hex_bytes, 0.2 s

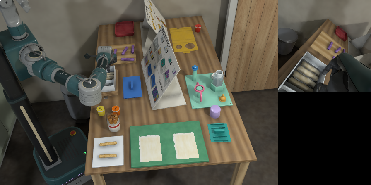R -267 1090 1304, 0 100 1, -4 -1 100, 12, tips 15 28 124, 15 66 126, 6 44 71, -10 42 64, -22 41 57. Base. Camera 1995, -6 71 71, 100 8 0

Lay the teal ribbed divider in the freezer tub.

800800800800800800DFC8008008008008008008027FE8178007F280C800800800800800800
